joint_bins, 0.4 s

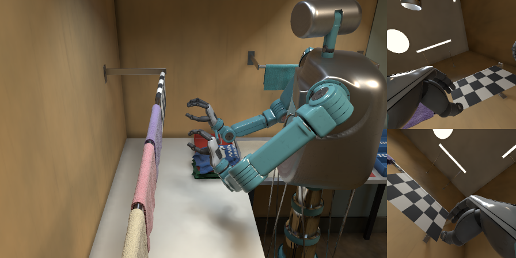R joints 16 23 -36 74 39 62 -14, 535 -193 364, 97 21 14, -14 -3 99, 32, tips 15 23 124, 21 69 125, 4 71 125. L joints 49 18 -110 77 -89 -101 130, 472 50 350, 97 -20 14, 14 -3 -99, 37, tips 15 -21 124, 21 -72 125, 4 -73 125. Torso joints 484. Base. Camera 220 1208 986, 18 -88 -45, -98 -21 0

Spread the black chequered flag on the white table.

128 129 128 131 130 126 127 97 128 128 128 128 127 128 129 128 128 128 129 129 130 127 129 127 98 128 128 128 128 128 128 128 128 128 127 128 128 128
